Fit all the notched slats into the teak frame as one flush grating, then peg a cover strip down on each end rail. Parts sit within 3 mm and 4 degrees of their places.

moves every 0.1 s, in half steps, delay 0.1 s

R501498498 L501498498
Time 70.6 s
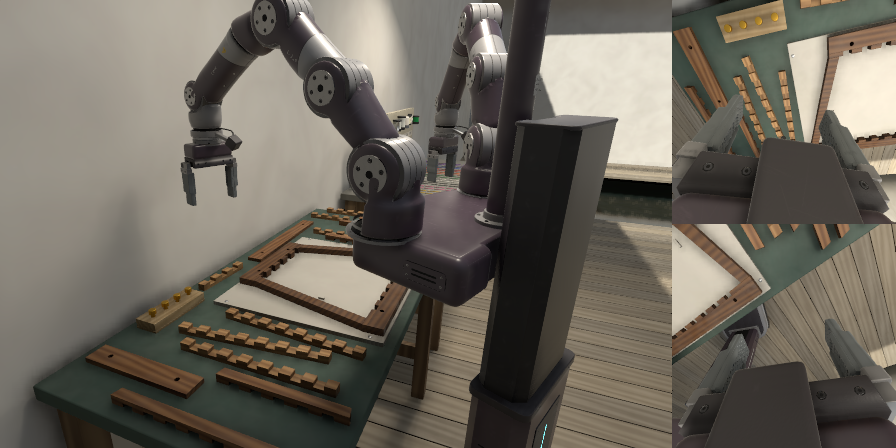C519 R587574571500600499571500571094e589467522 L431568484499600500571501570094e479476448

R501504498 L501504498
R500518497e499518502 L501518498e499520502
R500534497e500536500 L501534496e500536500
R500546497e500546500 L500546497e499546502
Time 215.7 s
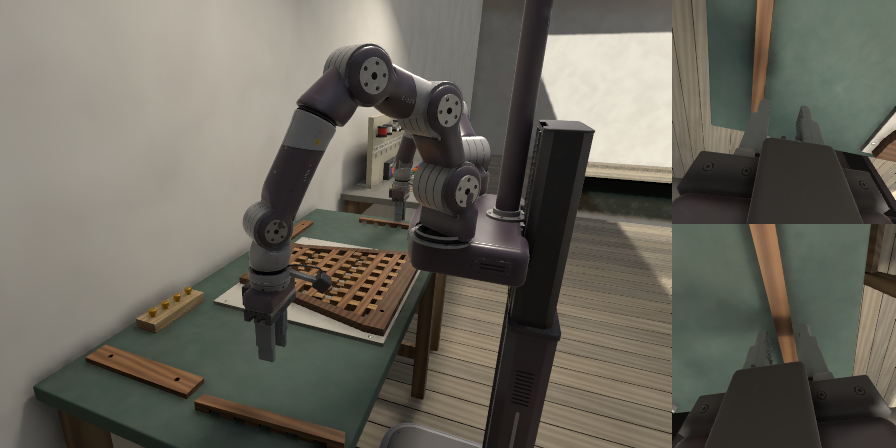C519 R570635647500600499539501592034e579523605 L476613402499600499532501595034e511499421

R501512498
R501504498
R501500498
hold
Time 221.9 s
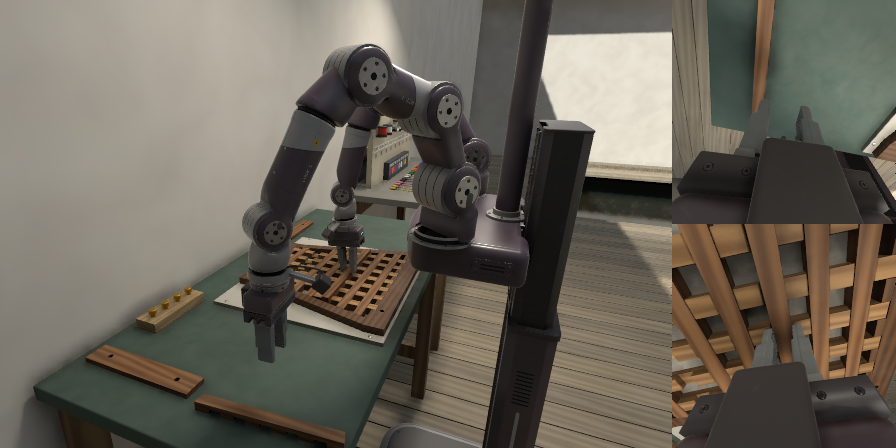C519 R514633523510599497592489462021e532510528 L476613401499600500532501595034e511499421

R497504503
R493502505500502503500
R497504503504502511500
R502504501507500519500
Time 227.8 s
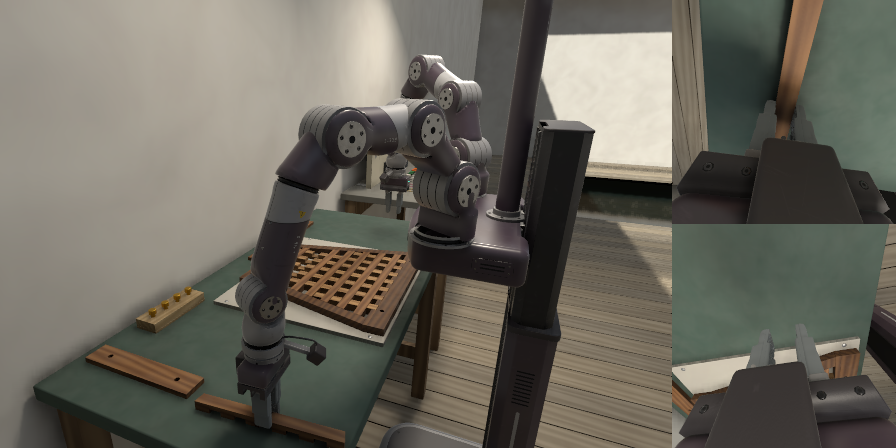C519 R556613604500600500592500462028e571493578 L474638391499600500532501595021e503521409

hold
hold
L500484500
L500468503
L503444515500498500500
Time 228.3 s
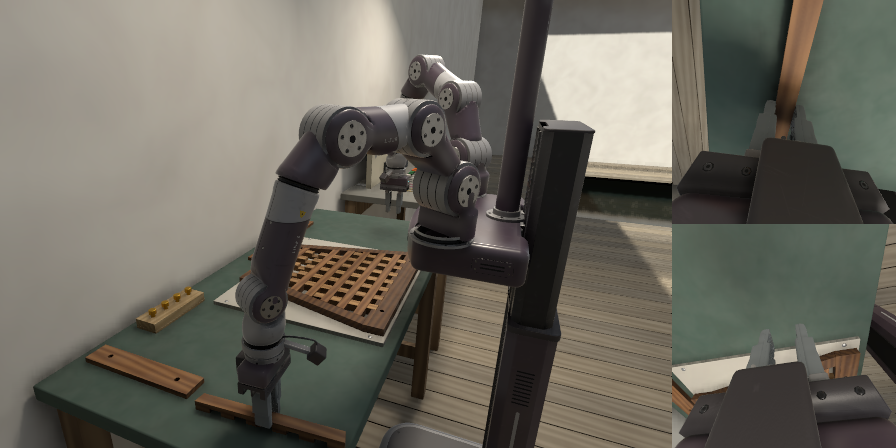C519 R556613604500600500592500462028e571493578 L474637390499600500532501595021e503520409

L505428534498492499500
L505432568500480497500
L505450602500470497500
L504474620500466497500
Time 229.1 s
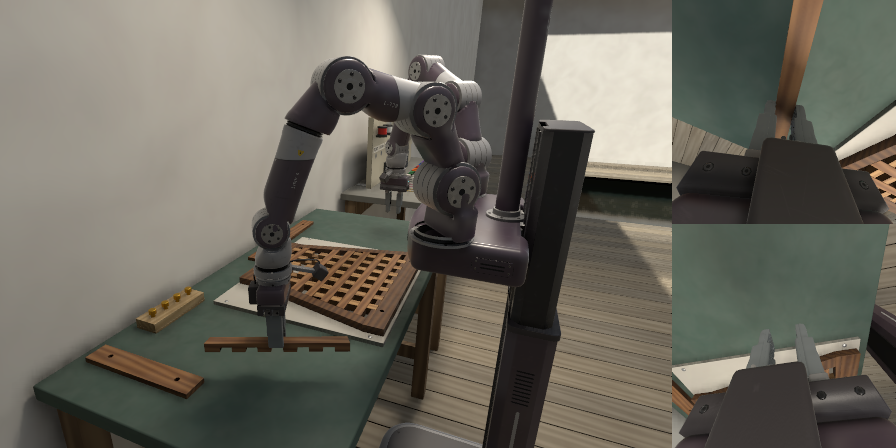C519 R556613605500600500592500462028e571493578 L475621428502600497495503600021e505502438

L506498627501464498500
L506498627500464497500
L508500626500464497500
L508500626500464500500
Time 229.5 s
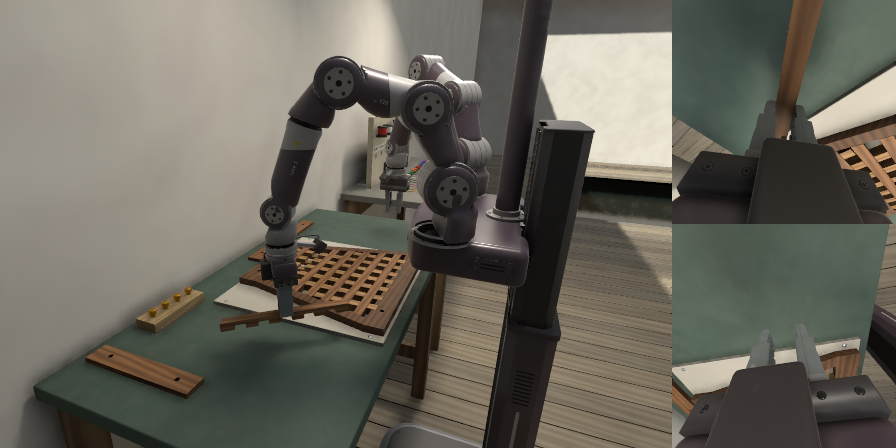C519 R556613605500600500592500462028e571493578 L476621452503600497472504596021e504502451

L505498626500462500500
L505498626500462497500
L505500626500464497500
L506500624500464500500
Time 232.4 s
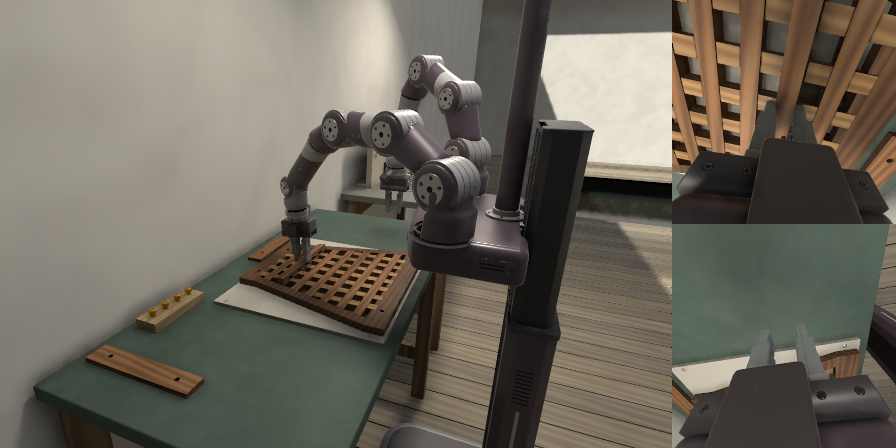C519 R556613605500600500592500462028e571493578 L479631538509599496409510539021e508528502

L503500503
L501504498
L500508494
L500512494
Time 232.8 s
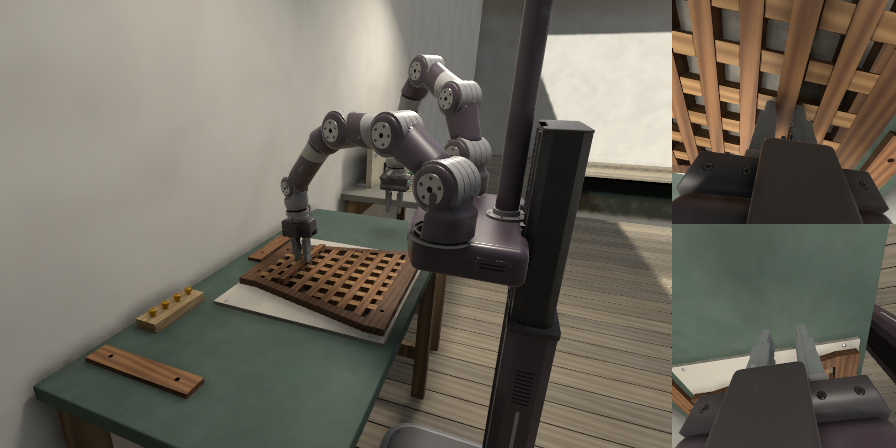C519 R557613605500600500592500462028e571493578 L479632538509599496409510539021e508529502

L498510499
L496506499
L492502501502500504500
L496504499505498512500
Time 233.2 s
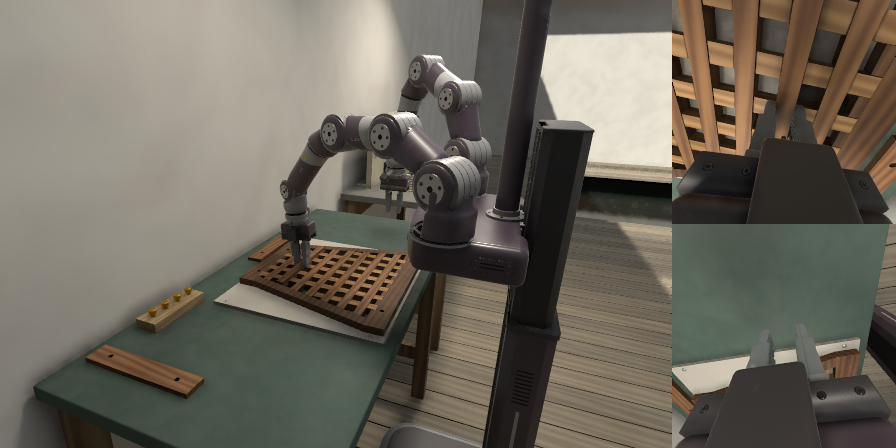C519 R557613605500600500592500462028e571493578 L478634538508600496408509539021e508530502

L501504498509500521500
hold
L501500498502500504500
hold
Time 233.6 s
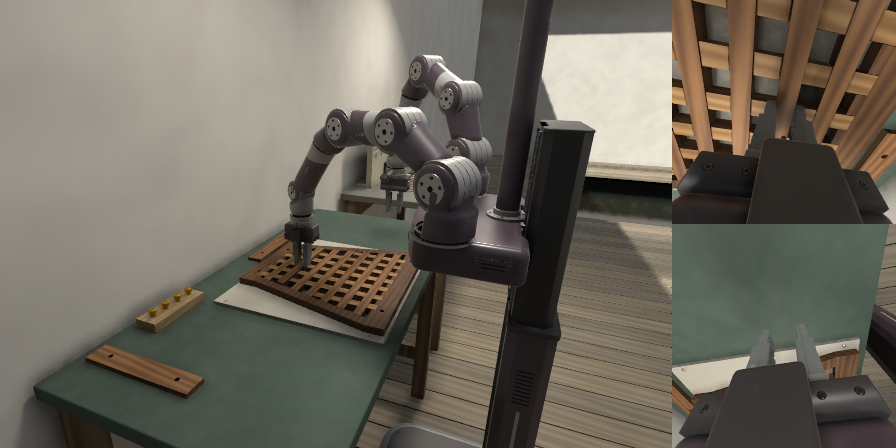C519 R557613605500600500592500462028e571493578 L479634539499600500408499539021e510527502

hold
L500500497500500500510
L500500497500500500507
hold
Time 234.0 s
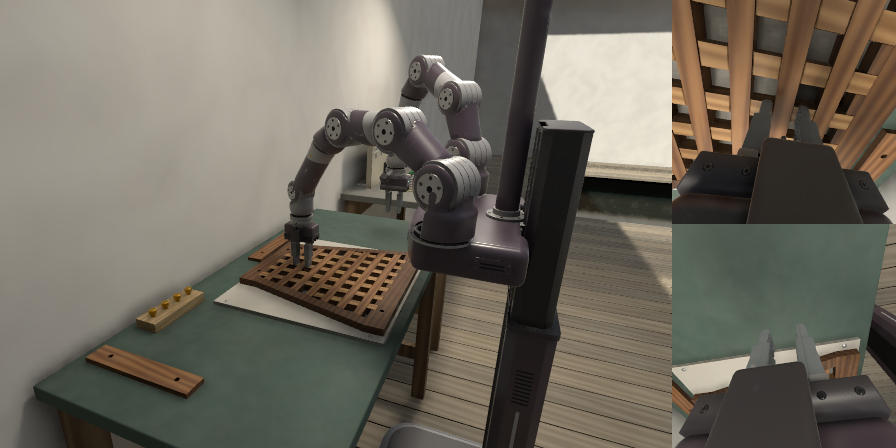C519 R557613605500600500592500462028e571493578 L478634539499600500408499539029e510527502

hold
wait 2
L503490497
L498476496
L483460496
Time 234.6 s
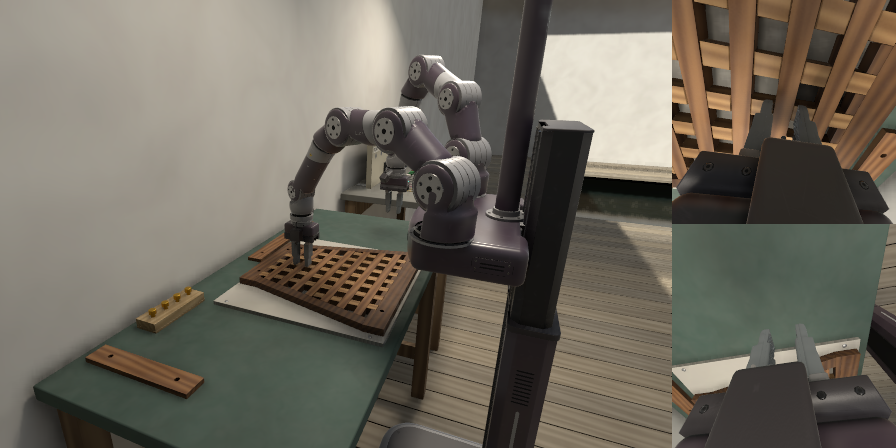C519 R556613605500600500592500462028e571493578 L479633539499600500408499539028e510526502

L464452490500500500535
L438462486500498500500
L424478484
L438492486500498500500
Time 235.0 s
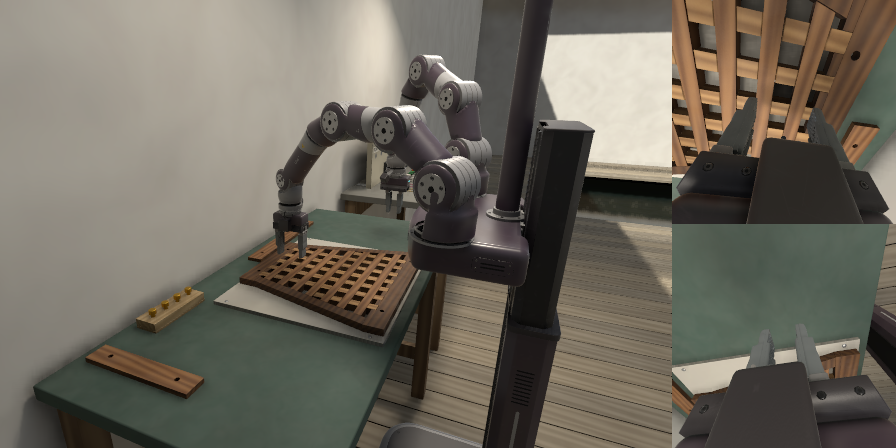C519 R557613605500600500592500462028e571493578 L466624536499600500408499538063e505525498

L464496490
L484496494
hold
hold
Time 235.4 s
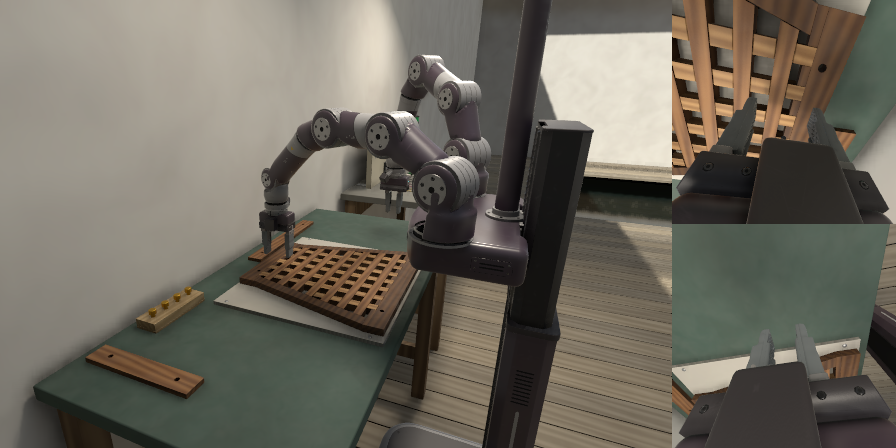C519 R557613605500600500592500462028e571493578 L461624535499600500407499538063e503527497

hold
hold
B503495500
B508485500
B513474500
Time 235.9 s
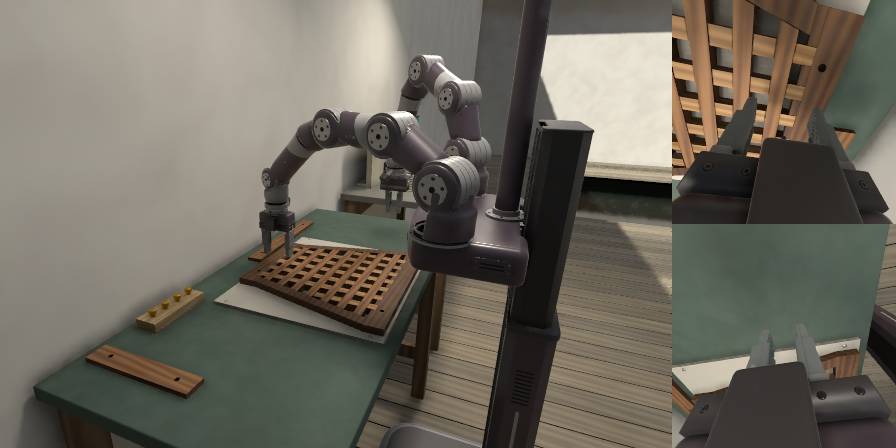C519 R556613605500600500592500462028e571493578 L461624536499600500407499538063e503527498

B518464499
B523456499
B526450499
B529445500
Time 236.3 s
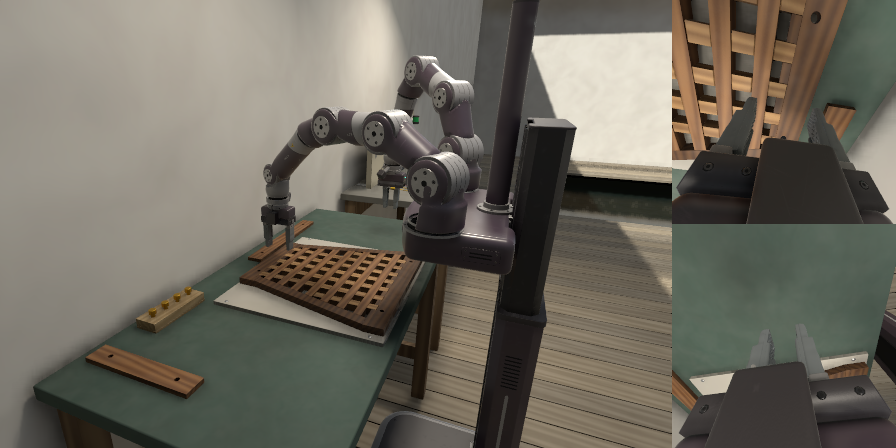C519 R555612621500600500592500462028e570493595 L460624552499600500408499538063e502527514

B530443499
B530442499
B529444499
B527448500
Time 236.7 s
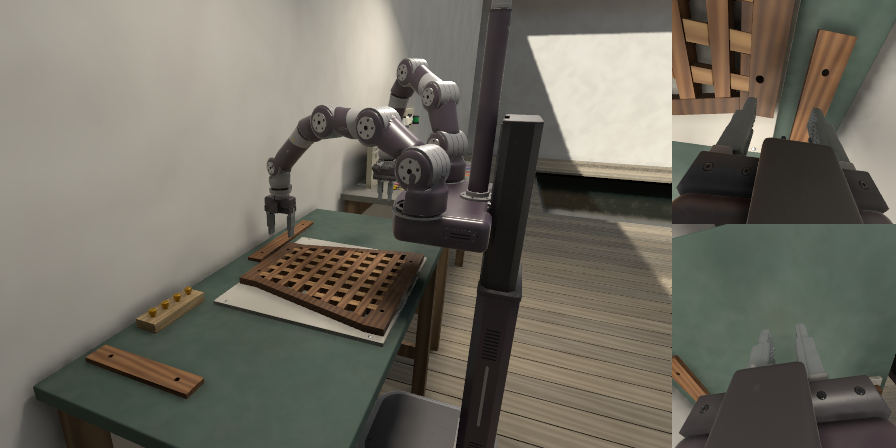C519 R553613650500600499592499461028e568493622 L458624581499600499408499538063e499527542

B524454500
B520462499
B515471499
B510480500
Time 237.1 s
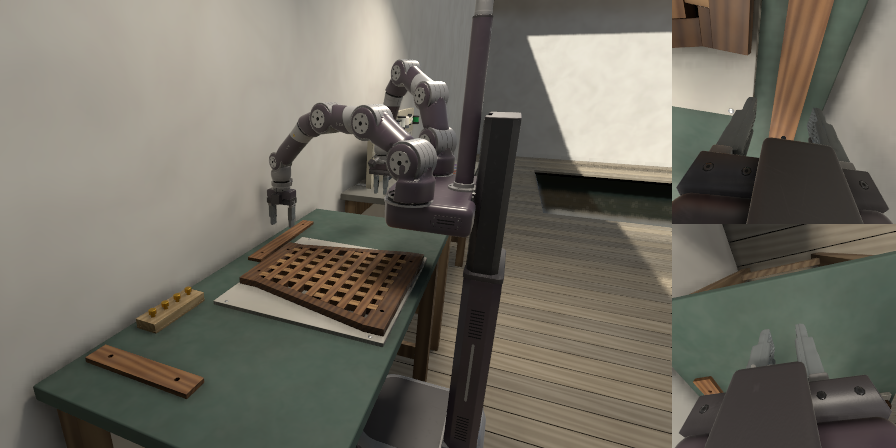C519 R552613673500600499592499461028e566493645 L456624604499600499408499538063e498526565

B505490500
hold
L502498494
hold
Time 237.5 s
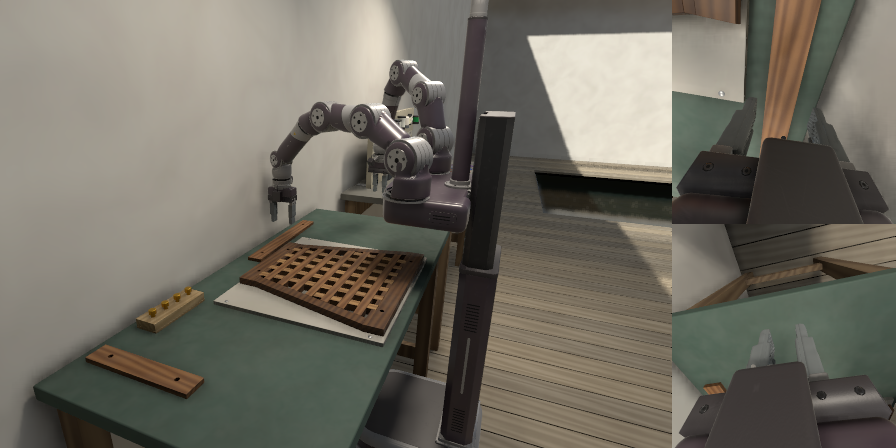C519 R552613678500600500592500461028e566493651 L455624609499600500408499538063e497526571

hold
hold
hold
hold
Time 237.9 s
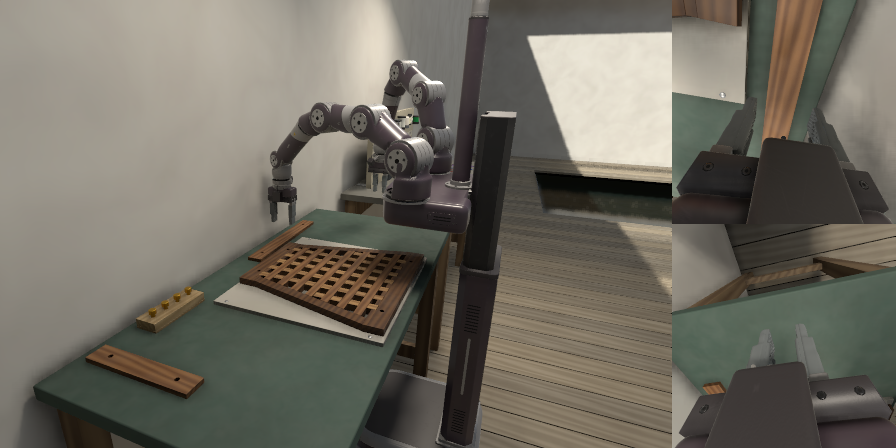C519 R552613678500600499592499461028e566493651 L456624609499600500408499538063e497527571

hold
L503524497
L504554498
L504570498
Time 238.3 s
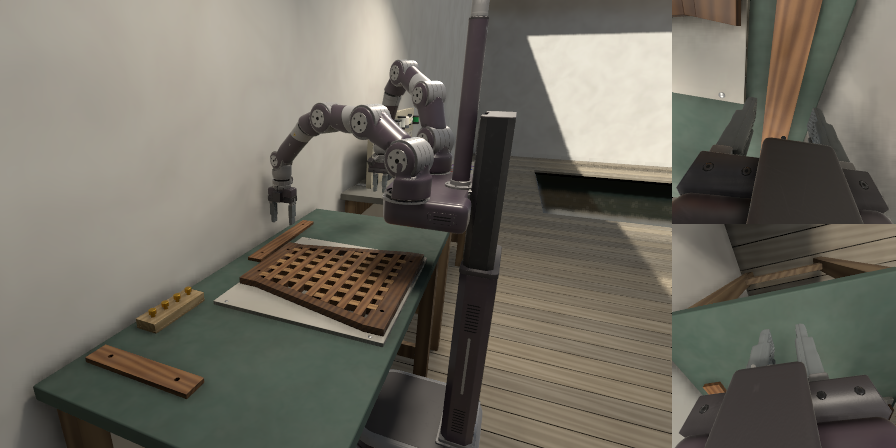C519 R552613678500600500592500461028e566493651 L456628609499600500408499538063e497531572

L501568498
L500550497
L501528496
hold
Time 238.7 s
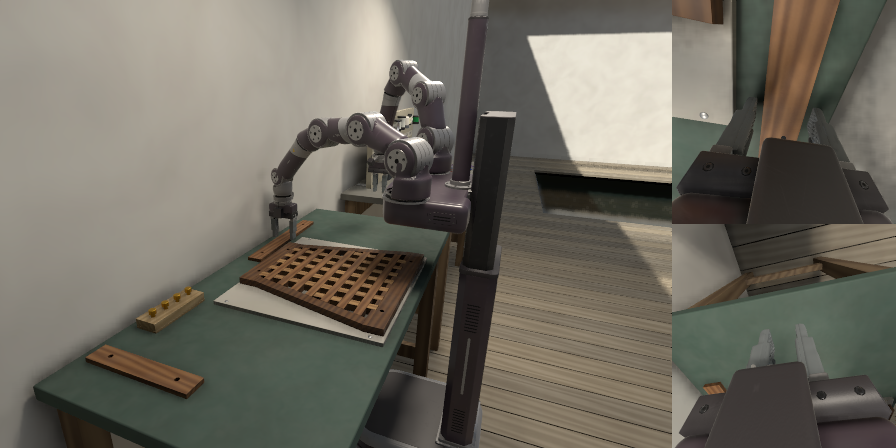C519 R551613678500600500592500461028e566493651 L456640610499600499408500538063e495539573

L501500498
hold
L501498498500498500460
L501498498500498500460
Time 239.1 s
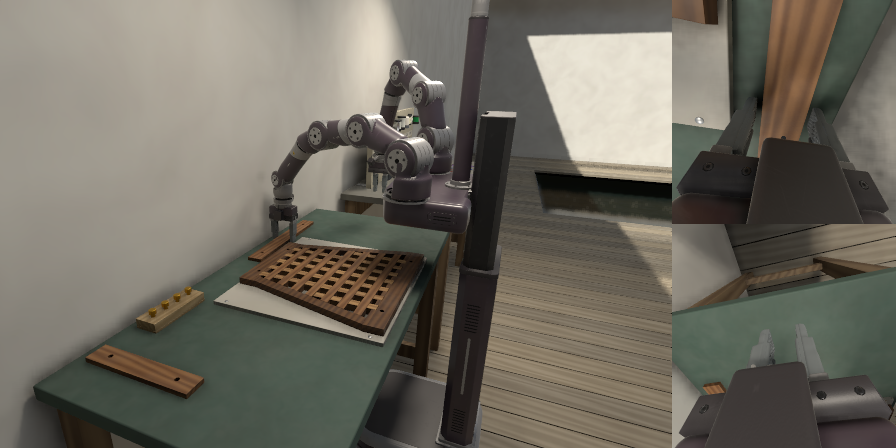C519 R552613678500600500592500461028e566493651 L456642610499600500408499538063e495540573

L501498498500500500460
L503498497500500500490
L501498496500500500490
L500498497500500500490
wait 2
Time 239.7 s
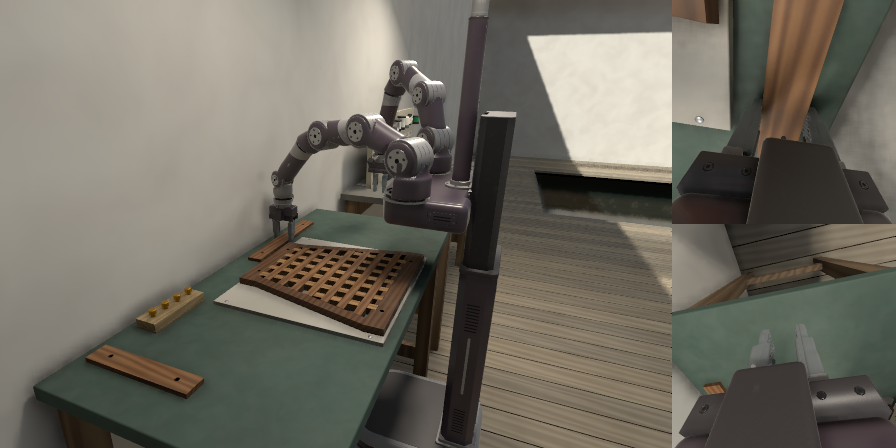C519 R552613678500600500592500461028e566493651 L456642610499600500407499538050e495540573

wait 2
L503488497
L504472498
L510448498
L525432495
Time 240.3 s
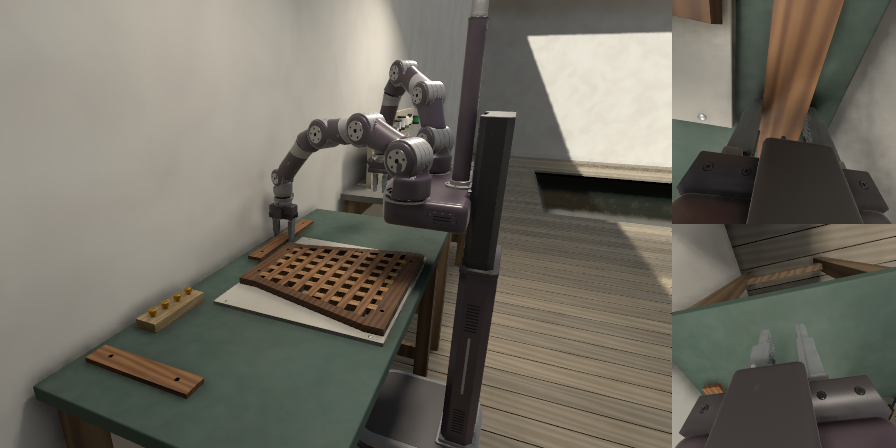C519 R551613678500600500592499461028e566493651 L456639610499600500407499538050e496538573

L558430492
L590442488501502498500
L608464485
L614484485
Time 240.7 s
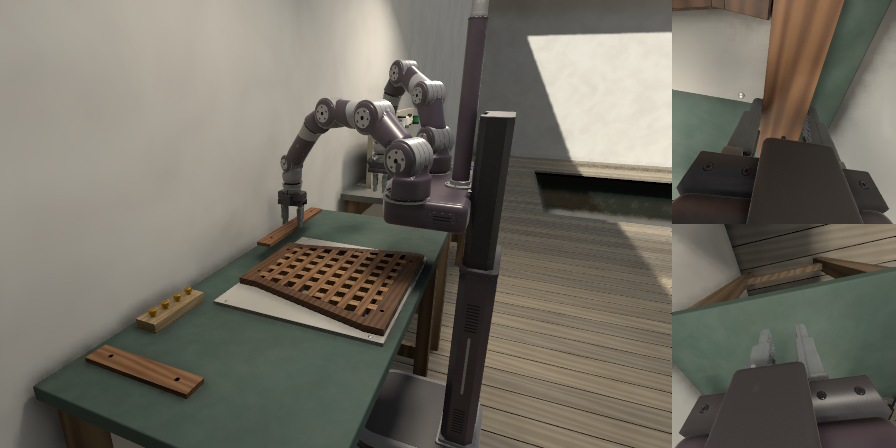C519 R552613678500600499592499461028e566493651 L470625608498600501408498538050e506517571

L617496484
L617498484498502499500
L617498484
L618500483
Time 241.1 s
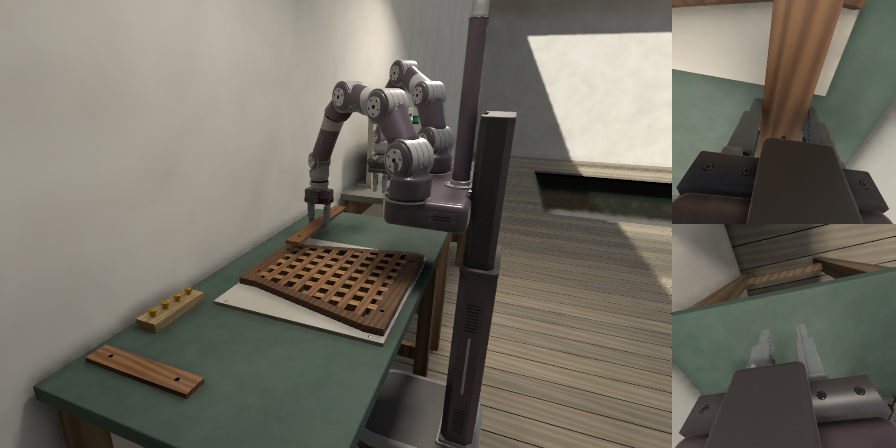C519 R552613678500600499592499461028e566493651 L495625605498600501408498539050e519509572

L617502484
L617506484500502497500
L614508485
L605508485
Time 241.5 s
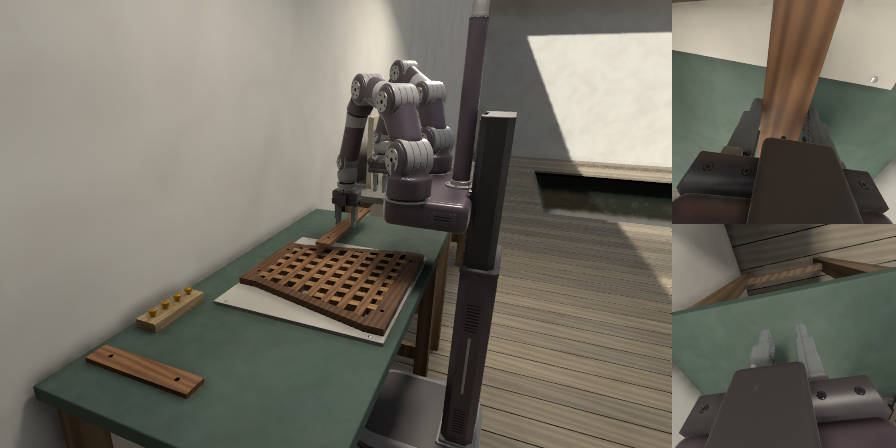C519 R552613678500600500592499461028e566493651 L517625603499600501408499540050e529506574

L576506489
L546504492
L522500496
hold
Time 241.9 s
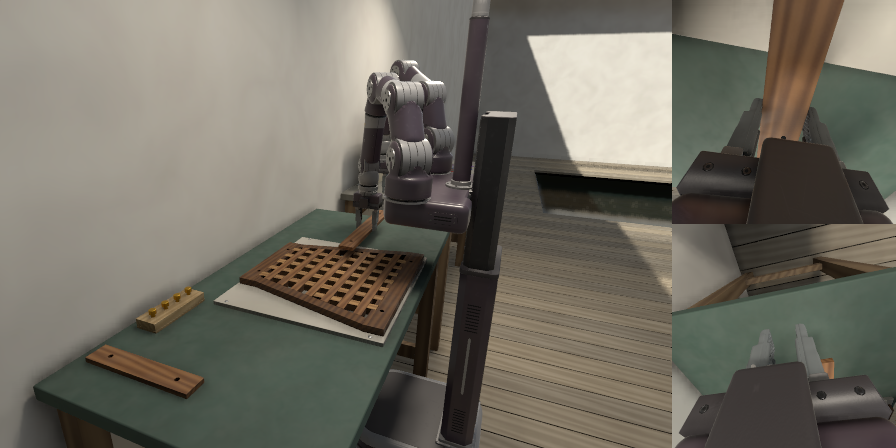C519 R552613678500600500592500461028e566493651 L533627601499600501408499540050e539506575

hold
hold
B499502500
B495508500
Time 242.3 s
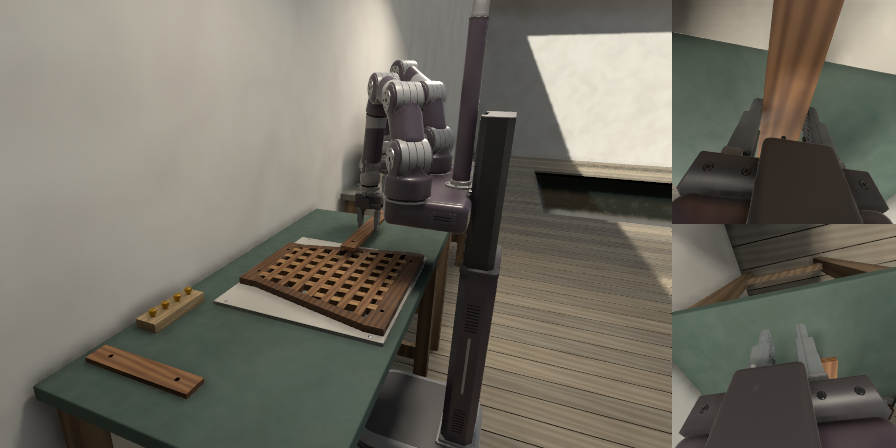C519 R552613678500600500592500461028e566493651 L534627601500600501408500540050e539505575

B489517500
B484526500
B479534501
B474541501
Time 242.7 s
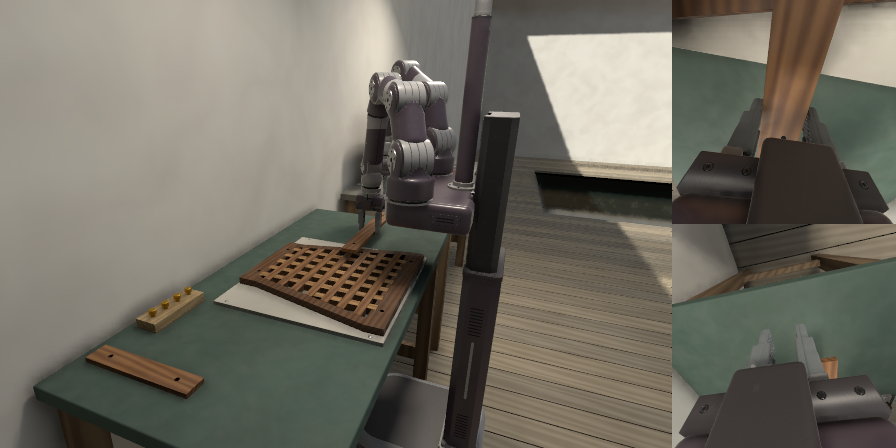C519 R553613671500600499592499461028e567493643 L535627594500600500408500540050e541505567

B470547501
B467551501
B465555501
B464557501
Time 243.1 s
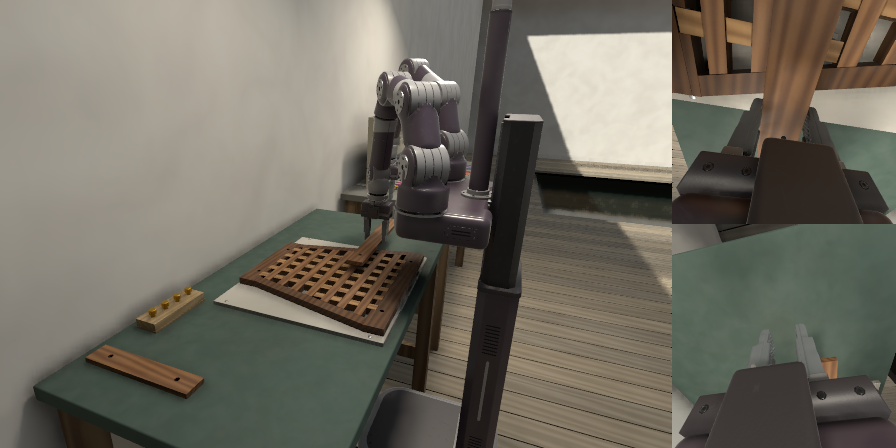C519 R556613647500600499592499461028e571493620 L539627570500600501408500540050e544505544

B464557501
B465556501
B466554501
B468552501
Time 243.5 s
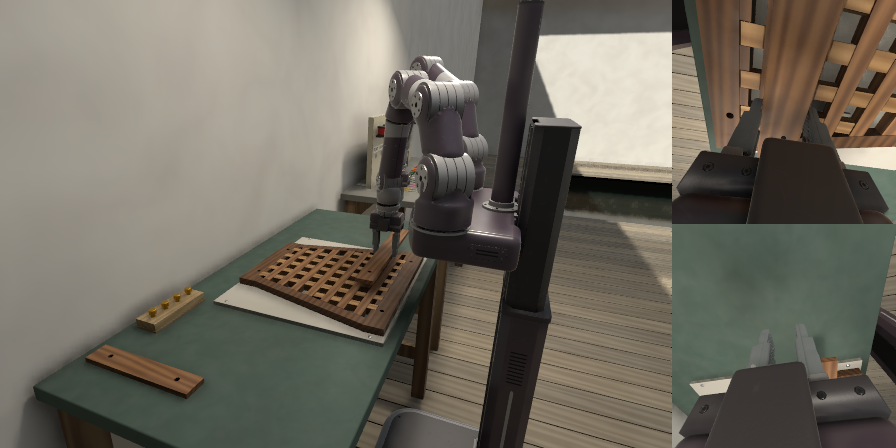C519 R560612618500600500592500462028e575493592 L543627541500600501408500540050e549506516

B471546501
B475539500
B480531500
B485524500
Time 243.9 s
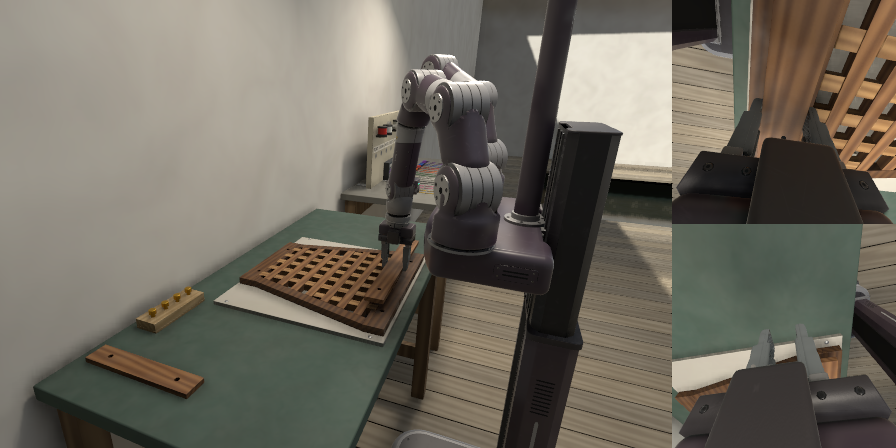C519 R565613592500600500592500462028e579493564 L548627515500600501408499540050e554506488

B490516501
hold
hold
hold
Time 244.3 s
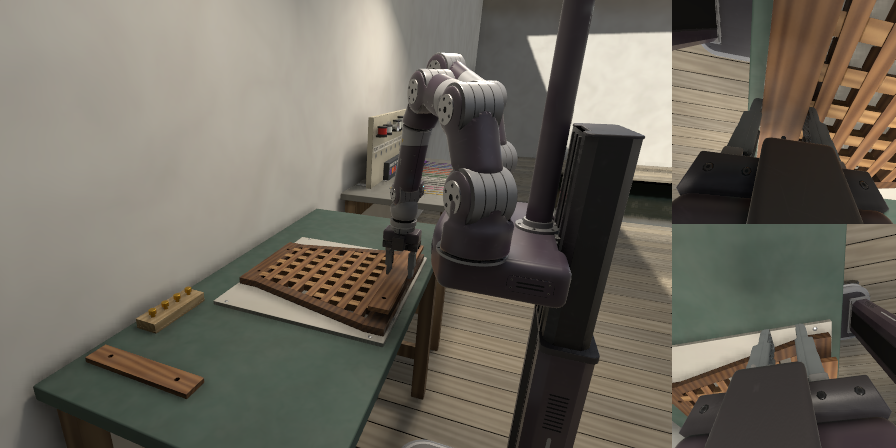C519 R566612585500600500592500462028e580493559 L549627508500600501408499539050e554506483

hold
hold
hold
hold
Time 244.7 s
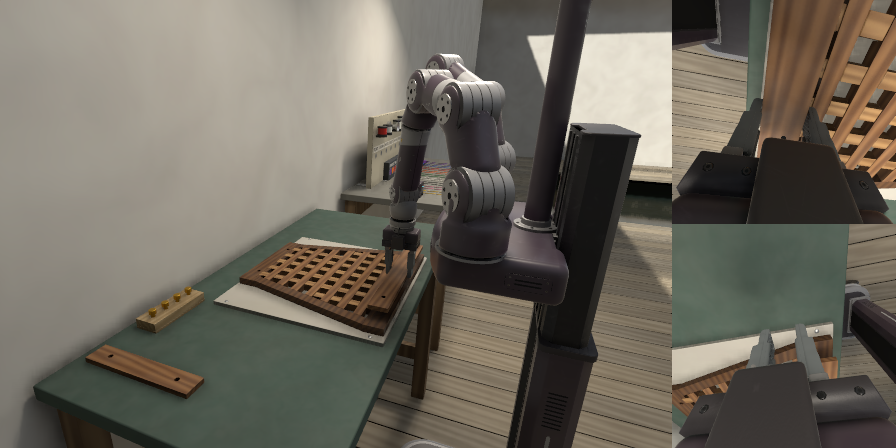C519 R565613587500600499592499462028e580493559 L549627509500600500408500539050e554506484

hold
hold
L500506497
L498514496
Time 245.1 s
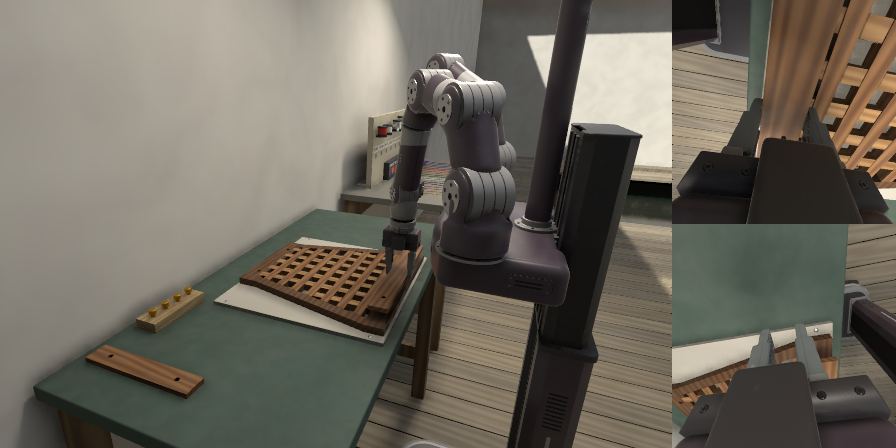C519 R565613587500600500593500462028e580493559 L549627509500600501408500539050e554506484

L498518496
L498516496
L498508496
L500502497
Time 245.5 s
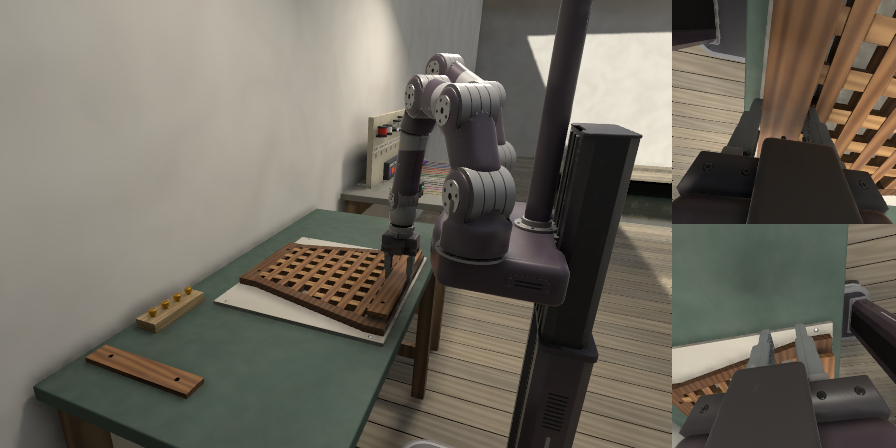C519 R565613586500600500592500462028e580493559 L548631509500600501408500539050e553509485

hold
hold
L503504497
L501510498
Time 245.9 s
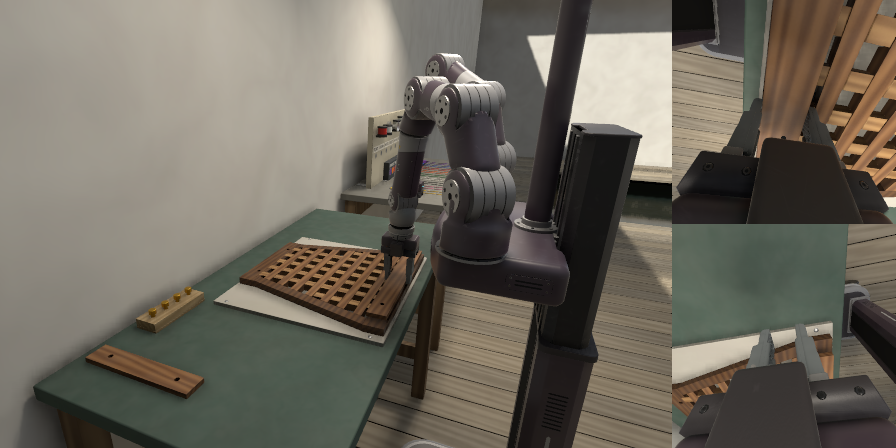C519 R565613586500600500592500462028e580493559 L548632509500600501408500539050e553509486

L501510498
L501506498
hold
hold
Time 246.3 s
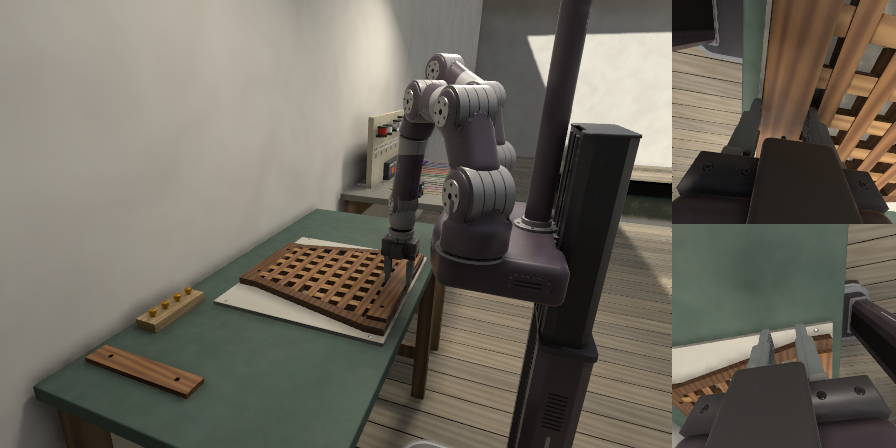C519 R565613586500600500592500462028e580493559 L548634509500600500408500539050e553511487

L500502497502500501510
L500502497502500501508
hold
L501498498
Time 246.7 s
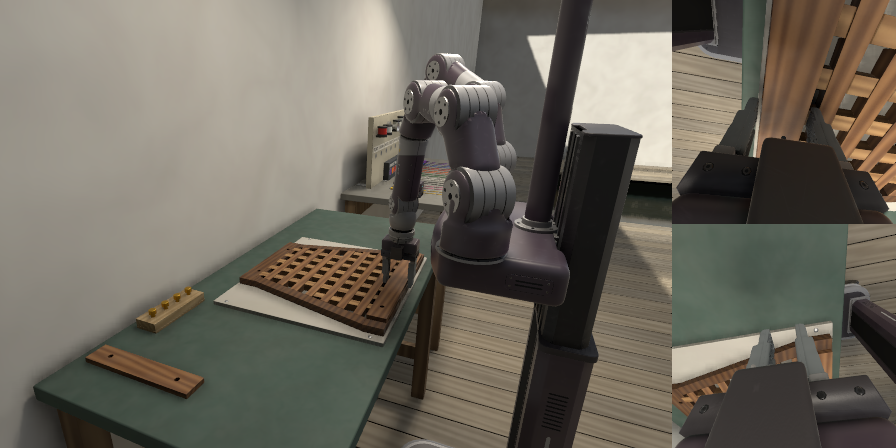C519 R565613586500600500592500462028e580493559 L548634509499600500408499539059e553511487

hold
hold
L500488497
R498498496 L498474496
R491498487 L482454487500502500500
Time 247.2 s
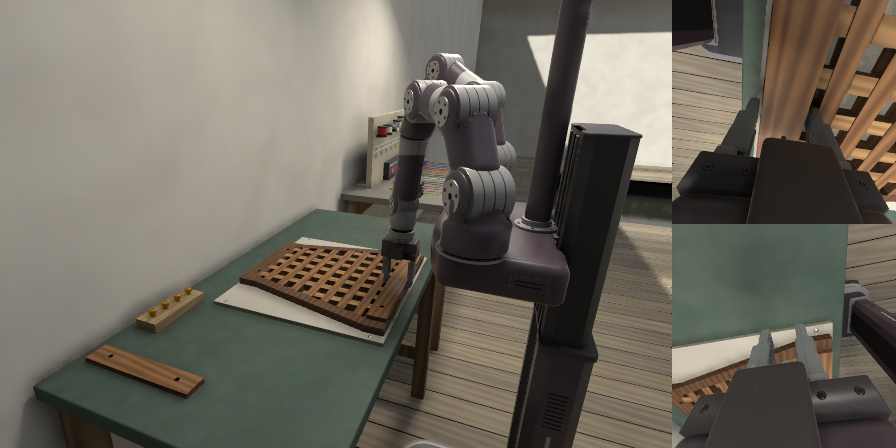C519 R565613587500600500592500462028e580493559 L548633509499600501408499539058e553510486

R478500476 L465440473498508499505
R451504452 L442432457498512499500
R428508430 L424432445500516500500
R415510418 L417444436500518500500
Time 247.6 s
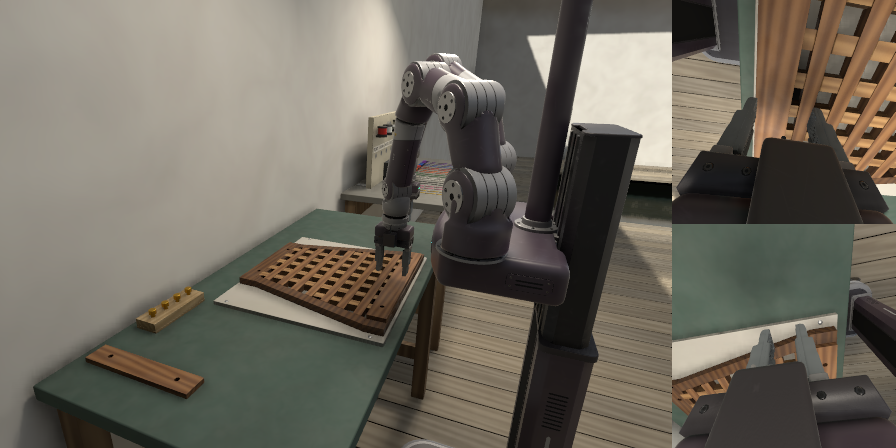C519 R560614581501600500592499462028e576493557 L541622504500600501410500544063e549500478

R413512414 L417458434499518502500
R413512414 L419476435499518502500
R412512416 L423492433497518500500
R410510414 L423498430499518502500
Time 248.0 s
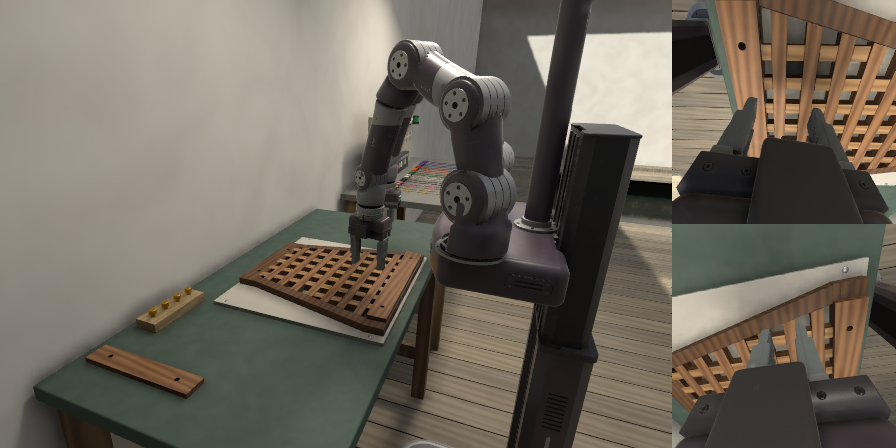C519 R541616564502600500592499462028e563495547 L523613491500600501417499556063e541493465

R411510413 L422500428499518502500
R411510413 L425500425499518502500
R413512414 L429500423499518502500
R412512416 L433500421497518503500
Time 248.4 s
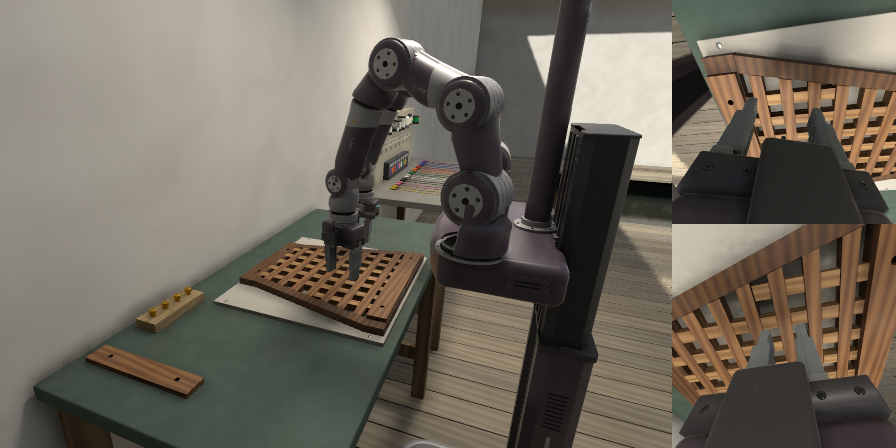C519 R522619546502600501592499462028e551500535 L506612476500600501425499566063e531493456

R410510414 L436500418497518503500
R412510416 L441498415499516502500
R413512417 L447498412499518502500
R412512416 L454500407499518502500
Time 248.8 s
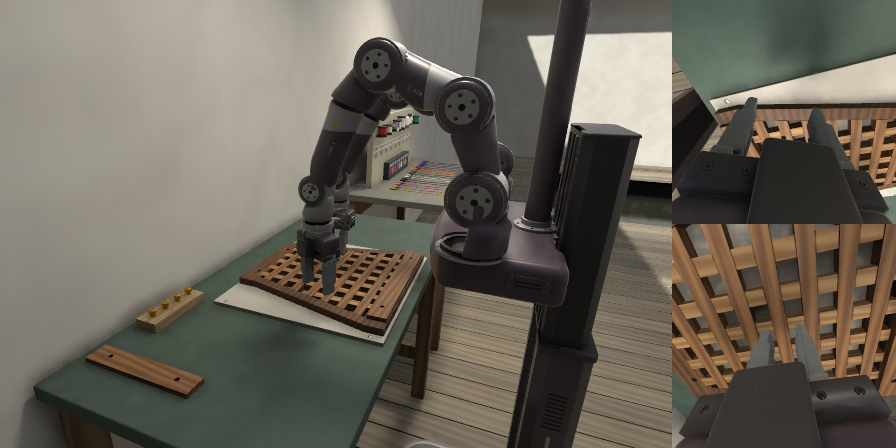C519 R503622528502600501592499462028e541507523 L492612459500600501434499576063e523494446

R412510416 L462500404499518502500
R415510418 L473500400497518500500
R422510425 L487498399497518500500
R444508446 L501498398499518502500
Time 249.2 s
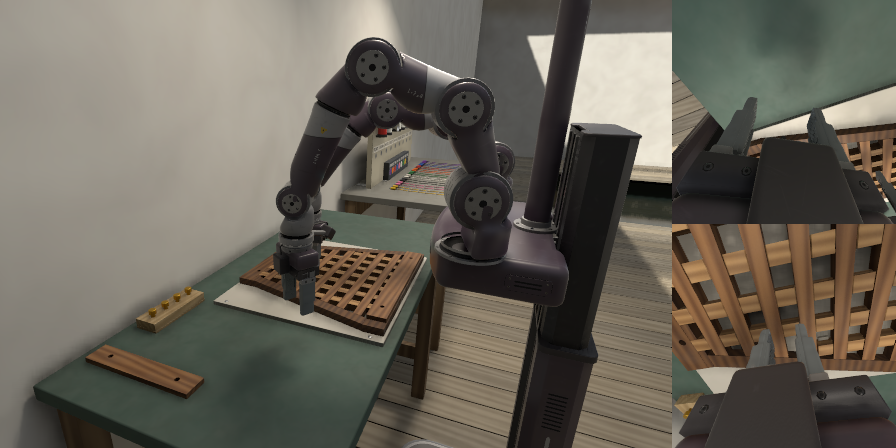C519 R484625510502600501592499462028e533518513 L483613438500600501445499584063e519496434

R467502468 L515498400499518502500
R486500488 L529498406496516502500
L539498415497516500500
R502498501 L534498439497512500500
